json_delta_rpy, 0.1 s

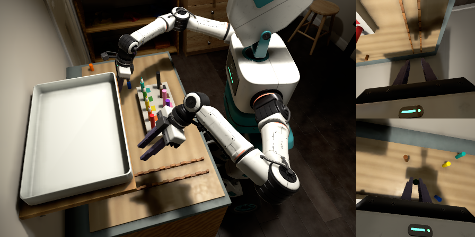R 646 -60 103, 34 8 -94, 22 -98 0, 18. L 496 329 202, 66 15 -73, -22 98 0, 39. Base. Camera 403 792 929, -3 -64 -77, -100 4 0

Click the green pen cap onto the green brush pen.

{"right": {"position": {"x": -17.1, "y": 1.6, "z": 14.0}, "grip": 0.00}}
